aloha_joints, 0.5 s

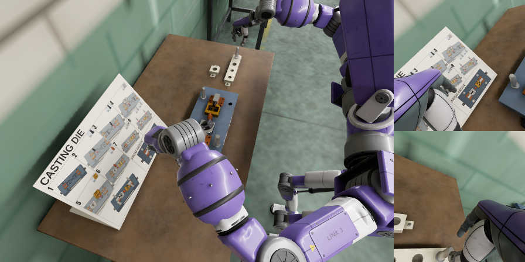R joints 139 82 -101 94 68 -69 45, 534 -507 118, 0 1 -100, 87 -50 0, 17, tips 15 24 124, 15 70 126, 6 44 74, -10 40 66. L joints 129 51 -78 90 84 -72 17, 612 202 193, 0 0 -100, -91 41 0, 71, tips 15 12 123, 15 -105 124, 6 -44 74, -10 -40 66. Torso joints 352. Base. Camera 409 494 792, 19 -54 -82, -95 -31 -2
[2.250, 0.882, -1.356, 1.576, 1.471, -1.263, 0.289, 0.74, 0.015, 0.012, 0.123, 0.015, -0.105, 0.124, 0.006, -0.044, 0.074, -0.010, -0.040, 0.066, 2.427, 1.427, -1.759, 1.632, 1.182, -1.203, 0.787, 0.18, 0.015, 0.024, 0.124, 0.015, 0.070, 0.126, 0.006, 0.044, 0.074, -0.010, 0.040, 0.066, 0.352, 0.000, 0.000, 0.000]

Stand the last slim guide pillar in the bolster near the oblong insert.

[2.251, 0.881, -1.357, 1.575, 1.470, -1.263, 0.289, 0.75, 0.015, 0.012, 0.123, 0.015, -0.106, 0.124, 0.006, -0.043, 0.074, -0.010, -0.041, 0.066, 2.394, 1.439, -1.767, 1.635, 1.163, -1.164, 0.805, 0.18, 0.015, 0.024, 0.124, 0.015, 0.068, 0.126, 0.006, 0.044, 0.074, -0.010, 0.040, 0.066, 0.352, 0.000, 0.000, 0.000]
